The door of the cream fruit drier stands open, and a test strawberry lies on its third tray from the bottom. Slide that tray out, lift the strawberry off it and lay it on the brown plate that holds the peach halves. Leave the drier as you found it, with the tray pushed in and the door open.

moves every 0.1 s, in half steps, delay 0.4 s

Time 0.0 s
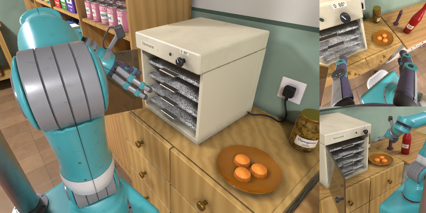C534 R487564370578560515522495403106t500437622i510562623m490562623e473531303

hold
R500504500
R500514500e500514500
R500528500e500530500
R500540500e500542500
R500550500e500544500
R500552500e500544500
R500550500e500544500
R500546500e500544500
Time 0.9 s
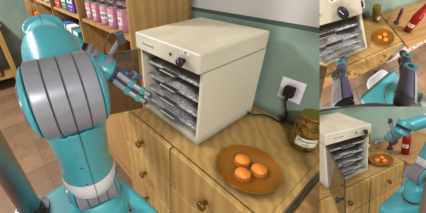C534 R487569370578560514522495403106t500437622i510562623m490562623e473536303

R500542500e500544500
R501540501e500544500
R501542501e500544500
R500544500e500544500
R500544500e500544500
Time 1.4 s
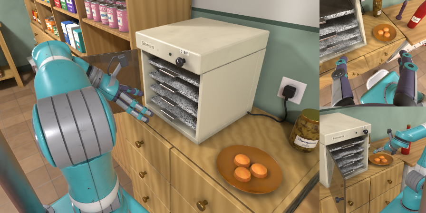C534 R487582370578560515522495403106t500437622i510562623m490562623e473547303

R500544500e500544500
R500542500e500544500
R500534500e500544500
R501522499e500534500
hold
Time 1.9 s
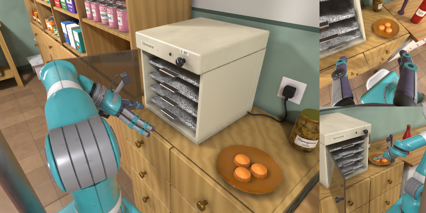C534 R487594370578560515522495403106t500437622i510562623m490562623e473559303

hold
hold
hold
R500500508494494495500t500501500i500499500m500499500
R501500520485486489500t500510500i500490500m500490500
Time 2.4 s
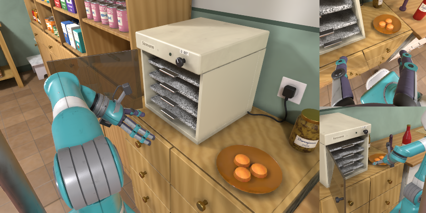C534 R487598370578560514522495403106t500437622i510562623m490562623e473566303

R504500534475476483500t500512500i500488500m500488500
R508498542468468476500t500511499i500489499m500489499
R509498549462462471500t500508499i500490499m500490499
R508498551459462471500t500506500i500489500m500489500
R510498552459462471500t500506500i500488500m500488500
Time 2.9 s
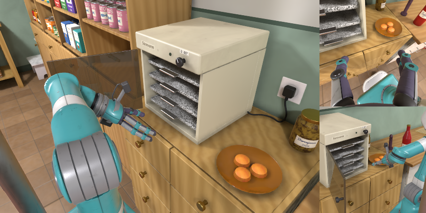C534 R488598374581556516530484406095t500445623i510554624m490554624e471564306

R511496550459460471500t500506500i500488500m500488500
R508496551460460469500t500507500i500488500m500488500
R508496551460462469500t500508500i500488500m500488500
R508498551459462468500t500508500i500490500m500490500
R509496549459462468500t500509500i500495500m500495500
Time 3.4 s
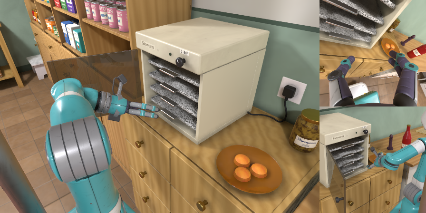C534 R490597387587542527548443434068t500455622i510537623m490537623e467562312

R508496551460462469500t500509500i500496500m500496500
R508496551460462469500t500508500i500499500m500499500
R508496548460464469500t500506499i500493499m500493499
R506496544463466472500t500503500i500499500m500499500
R503498535472472477500t500506499i500496499m500496499
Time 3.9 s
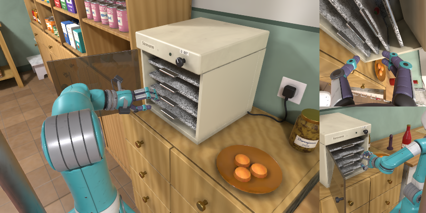C534 R492596401585530544542412478044t500467622i510525623m490525623e464561316

R503498524481480485500t500514497i500491498m500491498
R503498511491490492500t500502500i500502500m500502500
Ri500504501m500504501
R500500500500500500500
hold
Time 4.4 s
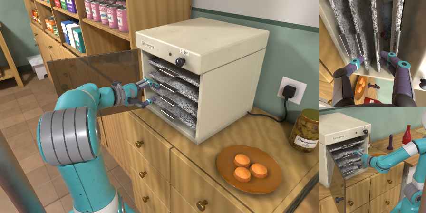C534 R493595412578526557522404514028t500478621i510520622m490520622e462561317

hold
R516502509t500504500i500496500m500496500
R532504521i500495500m500495500
R541506529t500504500i500495500m500495500
R541504529t500504500i500495500m500495500
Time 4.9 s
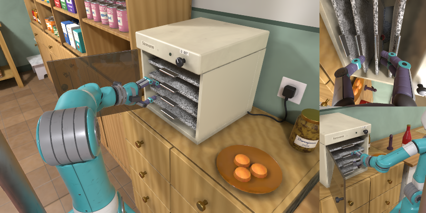C534 R494595412577526558521403516033t500476622i510523623m490523623e462561317

R535502524t500504500i500495500m500495500
R525500517t500504500i500495500m500495500
R513500509t500504500i500495500m500495500
Rt500504500i500495500m500495500
Rt500504500i500495500m500495500
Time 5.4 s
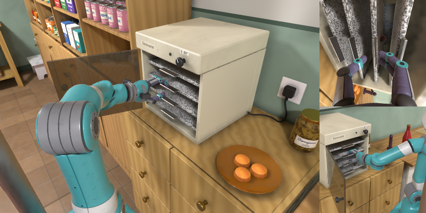C534 R503596419577526558521403516020t500482622i510517623m490517623e460560323

Rt500504500i500495500m500495500
Rt500504500i500495500m500495500
Rt500504501i500495500m500495500
Rt500504500i500499499m500499499
Rt500508496i500492496m500492496
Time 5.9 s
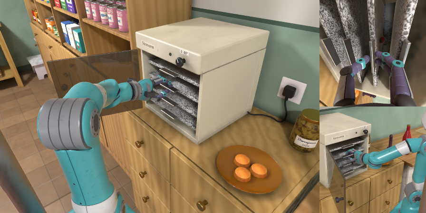C534 R505596420577526558521403516008t500488622i510510623m490510623e460560325

Rt500517490i500485492m500485492
Rt500524484i500479488m500479488
R499500499t500523485i500480489m500480489
R490500493i500480490m500480490
R479500484
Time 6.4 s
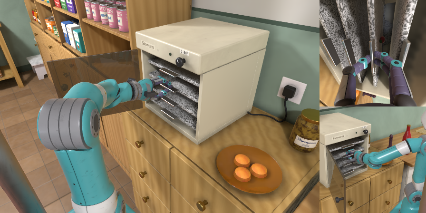C534 R505596420577526558521403515002t500491622i510508623m490508623e460560325

R466500475
R456500468
R446500459
R437500453
R428500448
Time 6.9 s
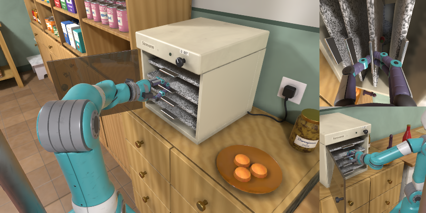C534 R501596417577526558521403515001t500492621i510507623m490507623e460560322

R425500445
R427502447
R434502451
R441502457
R452500464
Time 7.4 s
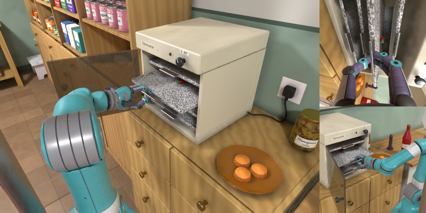C534 R484596405577525558520403515001t500492621i510507623m490507623e466562314

R462500473
R474502481
R485502489
hold
hold
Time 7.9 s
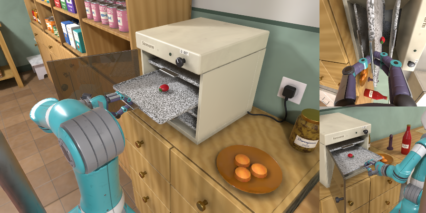C534 R471596394577526558520403515001t500492621i510507623m490507623e471562316

hold
R500500500500500500500
hold
hold
hold
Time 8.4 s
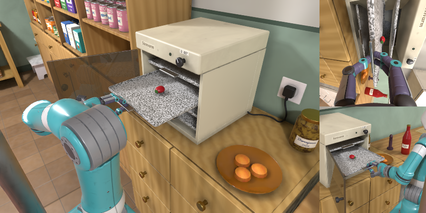C534 R469596393577526558521403515001t500492621i510507623m490507623e471562317

R500500500500500500500
hold
hold
hold
R500500500497500503500t500517491i500486494m500486494
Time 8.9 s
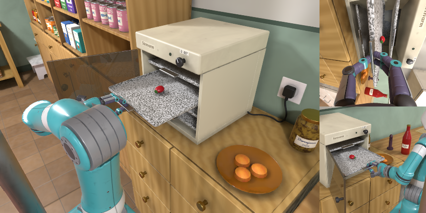C534 R469596393577525558520403515001t500492621i510507623m490507623e471562317

R497500500495500506500t500505498i500496499m500496499
R497500500493500507500t500499500i500501500m500501500
R500500500495500506500t500498500i500502500m500502500
R500500500496500504500t500497499i500503499m500503499
R499500499496500504500t500496499i500504499m500504499
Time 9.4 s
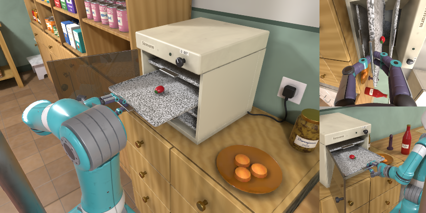C534 R469596393577527558522404516002t500491622i510507623m490507623e472562317

R488500492495500512500t500487500i500515499m500515499
R477496484494502519500t500479501i500521500m500521500
R475486480499506531500t500477501i500524501m500524501
R481474485506510541500t500484500
R497464494514514547500i500509500m500509500
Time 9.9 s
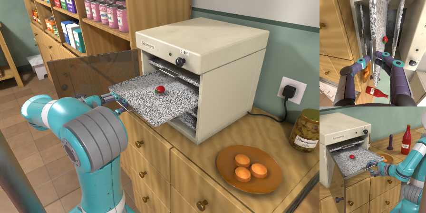C534 R468596392575535557528406521015t500485621i510514623m490514623e472562316

R512456505519518547500
R526454516523520546500
R535460524526522545500
R545470530529524543500
R554482536529526540500
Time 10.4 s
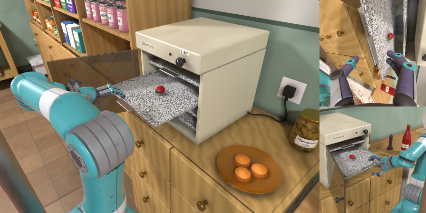C534 R465589389563556553561421510060t500462622i510537623m490537623e475563313

R560492541529528537500
R563496544530528535500
R564500542531528534500
R563502541530526533500
R550504532524520524500
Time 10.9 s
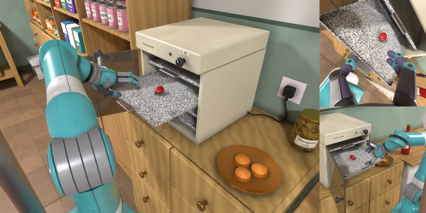C534 R477583398552565555585452477061t500462622i510537623m490537623e467564306

R535504521518514516500
R517502510509508508500
hold
hold
hold
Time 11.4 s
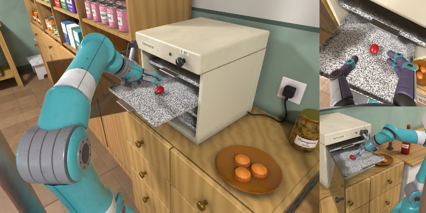C534 R490583407547565560586482452061t500462622i510537623m490537623e458562309

R509516508t500505500i500496500m500496500
R518530516i500495500m500495500
R522540520t500505500i500495500m500495500
R522540520t500505500i500495500m500495500
R518534519t500505500i500495500m500495500
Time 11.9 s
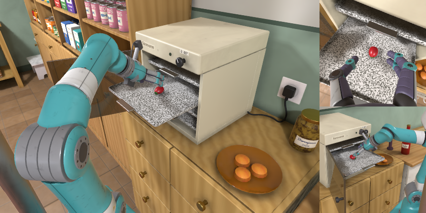C534 R492584408547564560585484451060t500463622i510537623m490536623e458562310

R513524515t500505500i500495500m500495500
R507512507t500505500i500495500m500495500
Rt500505500i500495500m500495500
Rt500505500i500495500m500495500
Rt500505500i500495500m500495500
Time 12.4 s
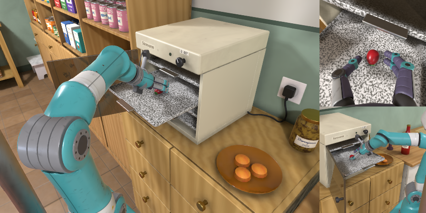C534 R497593413547565560585484451045t500470622i510529623m490529623e457561315

Rt500505500i500495500m500495500
Rt500505500i500495500m500495500
Rt500505500i500495500m500495500
Rt500505500i500495500m500495500
Rt500499500i500495500m500499500
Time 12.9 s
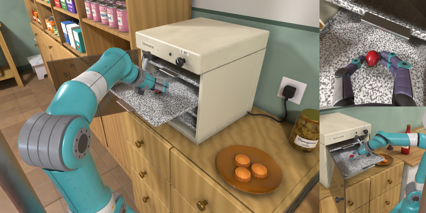C534 R497593414547565560585484451030t500478622i510522623m490522623e457561315

Rt500499500i500495500
Ri500494500
Rt500501500i500499500m500498500
Rt500505499i500498499m500496499
Rt500506498
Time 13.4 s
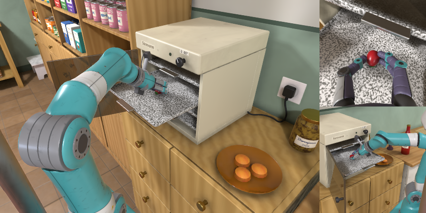C534 R497593413547565560585484451024t500480623i510516623m490520624e457561315

Ri500497499m500496499
hold
Rt500504499
R500498500
R496484496500498500500
